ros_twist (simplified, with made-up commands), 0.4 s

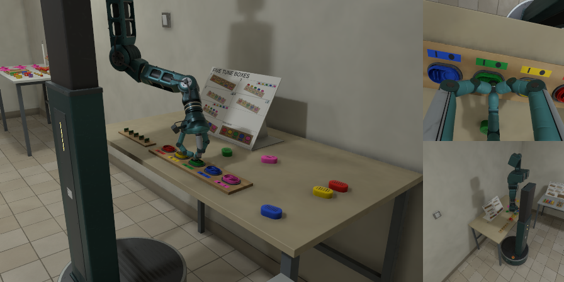R 170 -286 30, -2 -2 -100, 35 94 -2, 9, tips 0 -13 136, 11 6 137, -11 6 136. Base. Camera -539 -1241 495, 60 73 -32, 77 -63 0

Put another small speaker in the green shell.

twist: {linear: {x: -0.001, y: 0.000, z: -0.016}, angular: {x: 0.00, y: 0.00, z: 0.00}}
gripper: {position: 0.000}
thumb: {thumb_x: 0.000, thumb_y: 0.000, thumb_z: 0.000}
index: {index_x: 0.000, index_y: 0.000, index_z: 0.000}
middle: {middle_x: 0.000, middle_y: 0.000, middle_z: -0.002}
cmd_vel: {linear: {x: 0.000, y: 0.000}, angular: {z: 0.000}}
